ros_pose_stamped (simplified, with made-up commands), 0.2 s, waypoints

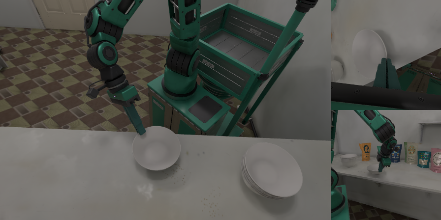R 608 71 64, 0 57 -82, 0 -82 -57, 2. Camera 808 360 626, -46 -42 -79, -72 69 5
pose: {position: {x: 0.6081, y: 0.0707, z: 0.0642}, orientation: {x: -0.954, y: 0.000, z: 0.000, w: 0.301}}
gripper: {position: 0.0022}

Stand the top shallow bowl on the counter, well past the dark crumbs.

pose: {position: {x: 0.6227, y: 0.0569, z: 0.0742}, orientation: {x: -0.955, y: 0.001, z: -0.001, w: 0.298}}
gripper: {position: 0.0000}
